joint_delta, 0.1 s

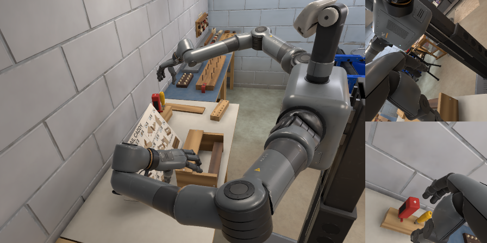R joints 87 67 -87 89 66 -50 59, 739 -256 339, 11 2 -99, 99 -8 11, 66, tips 16 6 123, 27 87 125, 6 89 125, -16 88 121. L joints 36 97 -51 98 -34 97 44, 376 297 302, -1 -38 -93, 74 62 -26, 96, tips 16 10 123, 29 -103 124, 6 -103 125, -18 -103 121. Torso joints 776. Base. Camera 87 775 892, 40 -72 -57, -89 -44 -8

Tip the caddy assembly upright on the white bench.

R498481498471508505487500t500500500i500500500m500501500r500500500 L511476497478490509509499t500500500i500500501m500500500r500500500 B468500500
